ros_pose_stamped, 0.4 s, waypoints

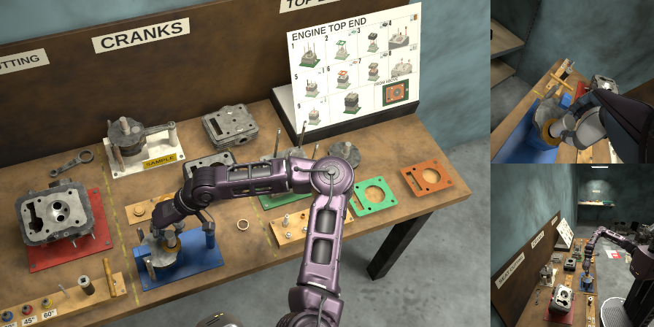R 465 -99 138, -1 1 -100, 42 91 0, 18, tips 12 22 104, 20 54 105, 5 51 105, -9 36 47, -18 35 43. Base. Camera -31 85 1210, 43 -35 -83, -58 -81 4
pose: {position: {x: 0.4651, y: -0.0990, z: 0.1375}, orientation: {x: -0.215, y: -0.977, z: -0.004, w: 0.007}}
gripper: {position: 0.0178}
thumb: {thumb_x: 0.0121, thumb_y: 0.0221, thumb_z: 0.1041}
index: {index_x: 0.0203, index_y: 0.0542, index_z: 0.1051}
middle: {middle_x: 0.0051, middle_y: 0.0509, middle_z: 0.1049}
ring: {ring_x: -0.0088, ring_y: 0.0355, ring_z: 0.0468}
little: {little_x: -0.0181, little_y: 0.0347, little_z: 0.0427}
base: {forward: 0.0000, left: 0.0000, turn_left: 0.000}

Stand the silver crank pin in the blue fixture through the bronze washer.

pose: {position: {x: 0.4641, y: -0.0998, z: 0.1304}, orientation: {x: -0.215, y: -0.976, z: -0.013, w: 0.011}}
gripper: {position: 0.0039}
thumb: {thumb_x: 0.0135, thumb_y: 0.0395, thumb_z: 0.0986}
index: {index_x: 0.0188, index_y: 0.0463, index_z: 0.1023}
middle: {middle_x: 0.0048, middle_y: 0.0438, middle_z: 0.1013}
ring: {ring_x: -0.0090, ring_y: 0.0357, ring_z: 0.0465}
little: {little_x: -0.0178, little_y: 0.0347, little_z: 0.0427}
base: {forward: -0.0001, left: 0.0000, turn_left: 0.000}
